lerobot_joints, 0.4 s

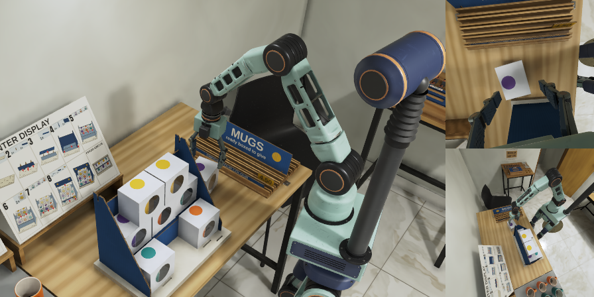R joints 11 34 -7 107 7 38 -110, 487 -139 136, 1 1 -100, -100 5 -1, 97. Torso joints 444. Base. Camera -36 1201 1388, 25 -72 -64, -91 -40 9
{"j1.pos": 11.3, "j2.pos": 34.4, "j3.pos": -7.3, "j4.pos": 107.3, "j5.pos": 7.4, "j6.pos": 38.2, "j7.pos": -110.0, "grip.pos": 70, "t1.pos": 443.6, "forward.pos": 0.0, "left.pos": 0.0, "turn_left.pos": 0.0}

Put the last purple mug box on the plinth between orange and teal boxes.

{"j1.pos": 13.3, "j2.pos": 40.7, "j3.pos": -6.0, "j4.pos": 103.6, "j5.pos": 7.6, "j6.pos": 35.5, "j7.pos": -111.8, "grip.pos": 70, "t1.pos": 443.6, "forward.pos": 0.2, "left.pos": 0.0, "turn_left.pos": 0.0}
